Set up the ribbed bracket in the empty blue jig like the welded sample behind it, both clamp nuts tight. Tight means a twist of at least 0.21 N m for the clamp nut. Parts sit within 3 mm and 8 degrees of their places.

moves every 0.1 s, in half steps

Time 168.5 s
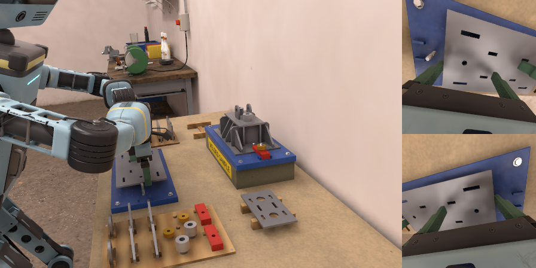C519 R448622508498599517523517404110e440562421 L430622547505599486522485404110e389567621

hold
hold
hold
R490488525 L505486474
R490490525 L507488475492504497500
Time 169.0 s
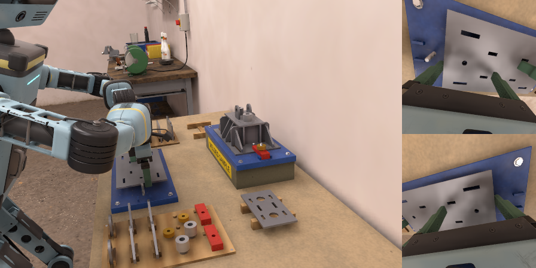C519 R448623508498599517523517404110e440562421 L431623547504599486522485404110e389567621

L507490475
R489488527
R489492527 L504490475
R487494526 L504492475
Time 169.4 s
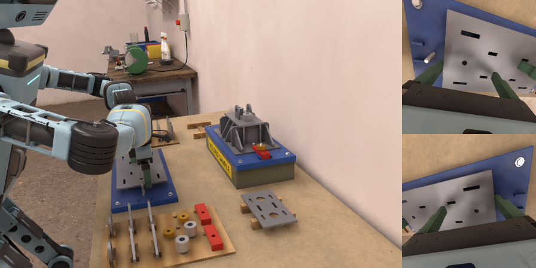C519 R448624508498599517523517404110e440563421 L431624547504599486522485404110e389567621

R487494526 L505494474
R489492524 L505494474
R489492524 L505494474
R489492527 L507492475
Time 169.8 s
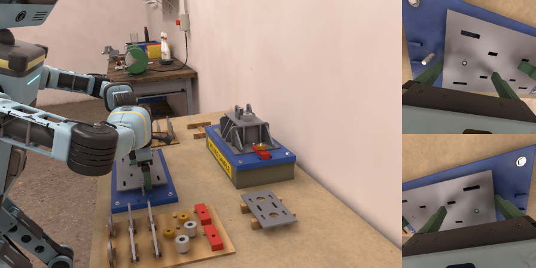C519 R448625508498599517523517404110e440563421 L431626547504599486522485404110e389568621

R489494527 L506490477
R487492526 L504490475
L505490474
hold
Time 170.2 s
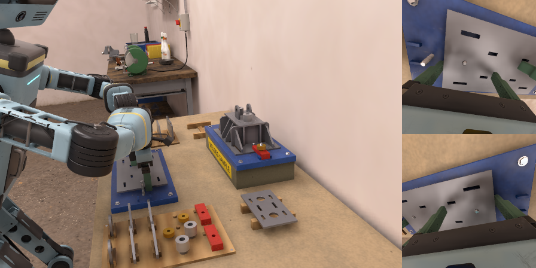C519 R448626508498599517523517404110e439564422 L431627547504599486522486404110e388569620

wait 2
R490488525
R490490525 L506488477
R490490520 L505490481
R492490514 L504490485
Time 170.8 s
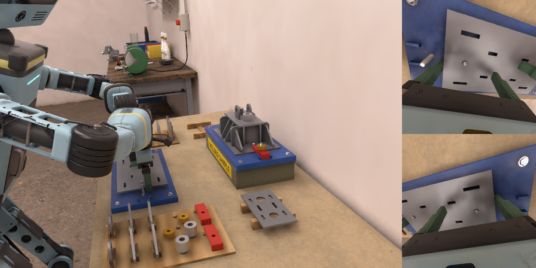C519 R448627508498599517523517404110e439564421 L431627547504599486522485404110e388569621

R493492509 L502490491
R495494503506502502500 L501492496e495492509
R496496499 L500494500
R497498495 L499496504
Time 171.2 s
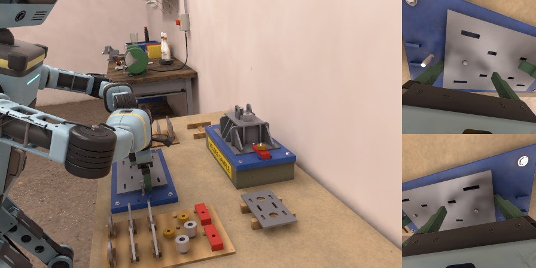C519 R448626507498598520523520405110e439564420 L430627547505598483521482404110e387568622

R498496493 L498494509
R500496490 L499494512
hold
hold
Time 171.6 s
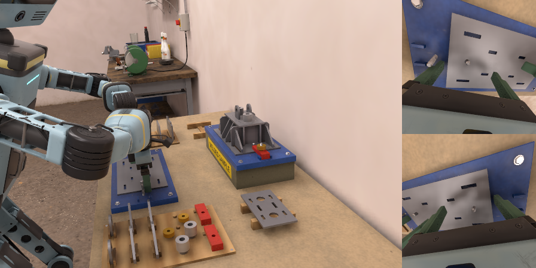C519 R448626506497598520523521405110e438564418 L430626549506598482520482404110e386567623

hold
hold
hold
R501498498
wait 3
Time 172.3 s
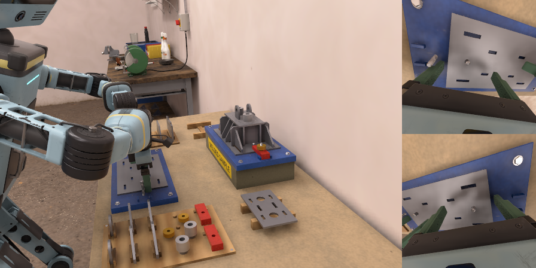C519 R448626506497598521523521405110e438564418 L430626549506598483520482404110e386567623

R501486498 L500488503
R501474496 L498476506
R501468496 L499472504
R500466500 L499472502
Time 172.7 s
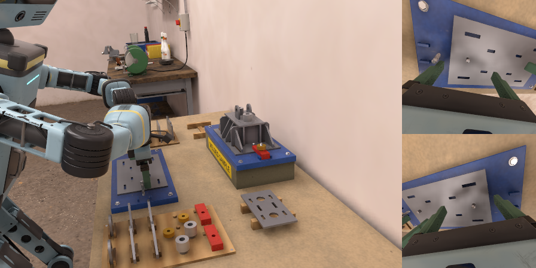C519 R448621505497598521522521405110e439562417 L430622550506598483520482404110e386566624

R501442498500502500500 L500452500
R502420497500508503496 L499432507500500500491
R510432490498530506500 L494428536502496501500
R516460482496552512496 L489438570505492504488e467456543
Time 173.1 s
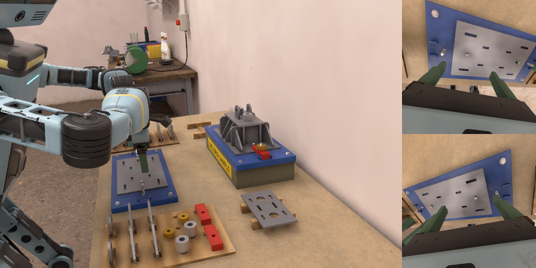C519 R449609504497598521516521404106e440556416 L430611551506598483521482404101e385560627

R520484480495560513500 L483462596506488505500e447462552
R522498479496562512496e499492489 L479486608508488506489e431474553
R523506477496562512500 L480496614509488505500e426480549
R523506477496562512497 L481496612508486503488e427476542
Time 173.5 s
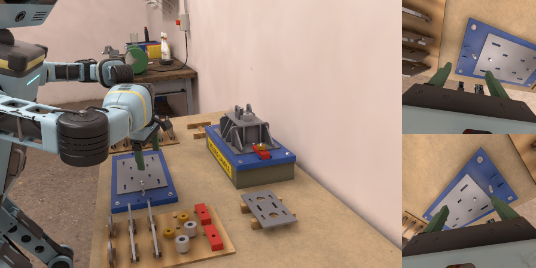C519 R454606499498598518464516408098e439554413 L425604576504599489531488406078e371553639

R520506478494564511500 L481496612508486503500
R521506476494564511496 L480494614509486505488
R523506477494562511500 L480496614509486505500
R522506479495562509496 L482496610508488503492
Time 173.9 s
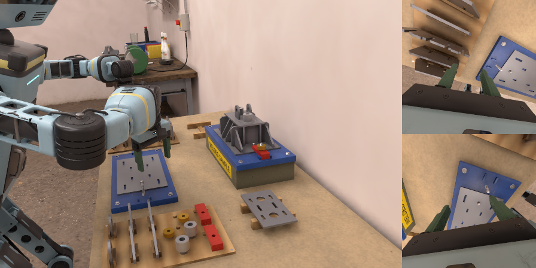C519 R459607494498599515424508435091e438555411 L420602601502600495541495409053e355549646

R522506479495564509500 L482496598508488503500
R520506478495564509497 L486498580508490503500
R521506476497564508500 L492504552506494502500
R523506477497562508496 L497510526503496500500
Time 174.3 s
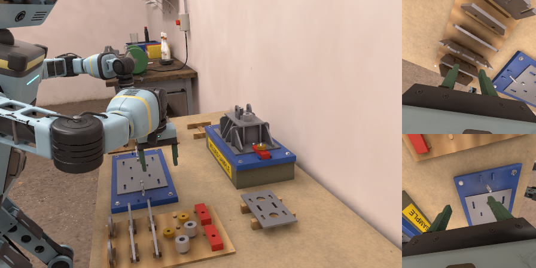C519 R464608490499599513402501479084e437556409 L417602618500600499548499412045e346547648

R523506477495562509500 L498508509
R522506479497564508496
R522506479497564508500 L500500500
R521506476495564506496e499494494
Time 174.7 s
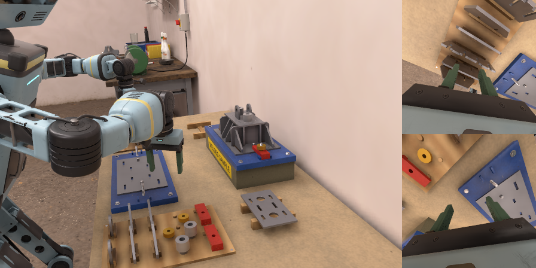C519 R469610485499599512404495527076e436557408 L417603620500600500548500412045e345547648

R520504478495562506500
R522504479495562506497
R522506479496564505500
R523506477496564505496
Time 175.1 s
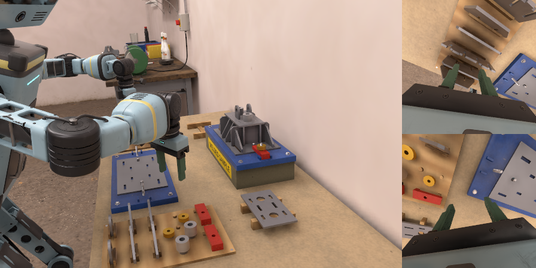C519 R474611480499600509428493569069e436556407 L417603620500600500548500412045e345547648

R521506476498564506500
R520506478496564505496
R522506479496564505500
R522506479496564505496
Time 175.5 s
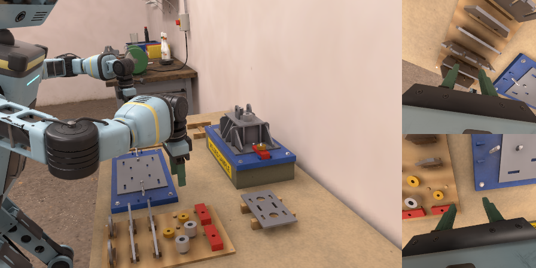C519 R478612476499600507464493593061e436557406 L417603620500600500548500412045e345547648

R520506478496564505500
R522506479496562502497
R523506477496564502500
R520506478498564503496
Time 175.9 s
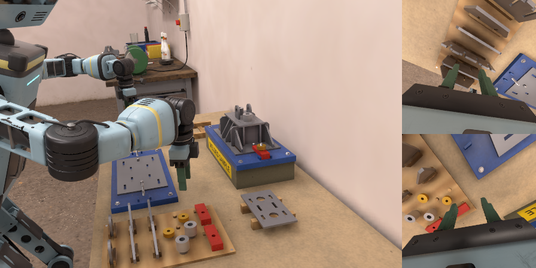C519 R483614470500600505519496598054e435558406 L417603620500600500548500412045e345547648

R520506478496564502500
R523506477496564502496
R523504477496564502500e500496503
R522504479496564502496e502494501
